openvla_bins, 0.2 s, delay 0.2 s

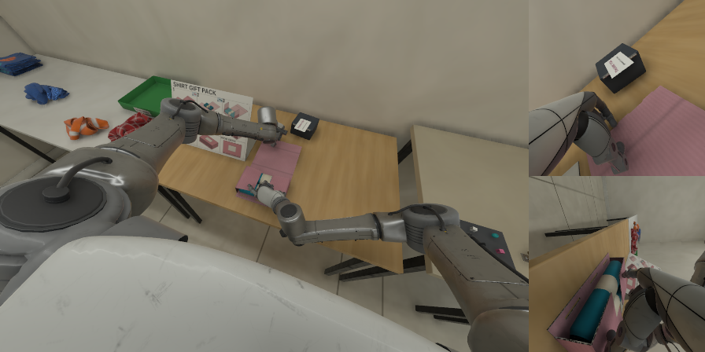R 28 57 743, 25 -25 94, -93 -33 16, 67, tips 13 12 124, 29 143 117, 7 47 80, -11 43 71. L 66 -177 936, -5 62 78, -47 68 -57, 17, tips 16 -29 122, 17 -77 125, 7 -47 81, -10 -43 71. Base. Head 21 56. Camera 706, 0 -55 -83

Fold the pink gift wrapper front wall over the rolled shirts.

128 128 128 128 128 128 163 128 128 128 128 128 128 128 128 128 128 128 128 125 122 104 126 128 130 6 128 128 128 128 129 128 128 128 128 128 128 128 128 128 128 128 128
